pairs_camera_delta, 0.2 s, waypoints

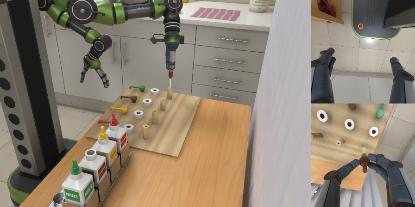R 63 -147 1200, -1 86 51, -4 -51 86, 18, tips 0 -17 145, 12 19 146, -12 19 146. L -328 -113 1568, -1 86 50, -95 -17 27, 126, tips 0 75 145, 12 -74 147, -12 -74 147. Base. Camera 1394, 1 -86 -50

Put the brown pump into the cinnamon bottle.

R: position x=+0 y=-39 z=-26 rotation rx=-0.5 ry=+0.4 rz=+0.4 grip=-14 thumb thumb_x=+0 thumb_y=+9 thumb_z=-3 index index_x=+0 index_y=-8 index_z=-2 middle middle_x=+0 middle_y=-8 middle_z=-2 | L: position x=-1 y=+0 z=-1 rotation rx=+0.1 ry=+0.0 rz=+0.0 | base forward=+1 left=+0 turn_left=+0.0
